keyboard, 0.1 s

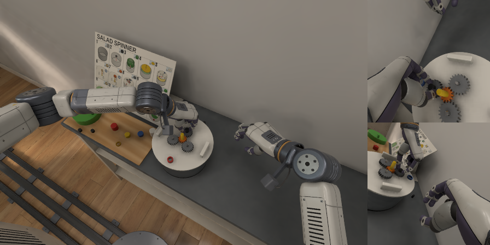R 177 555 289, -18 94 30, -48 -35 81, 27, tips 15 26 124, 24 68 126, 6 68 125, -9 40 66, -21 39 60. L -2 605 373, -1 100 -1, -93 -1 -36, 3, tips 15 -34 124, 16 -59 125, 7 -45 63, -10 -43 56, -22 -42 51. Base. Camera 753, -2 83 55, 100 2 0

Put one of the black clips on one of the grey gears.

R> x1 L> x1 thumb 0 4 1 index 0 -4 1
